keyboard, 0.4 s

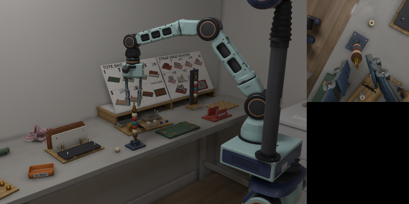R -98 443 1436, -1 100 -1, -100 -1 9, 36. Base. Camera 677, 0 30 95, 100 1 0

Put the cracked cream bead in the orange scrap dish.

> r43 q2
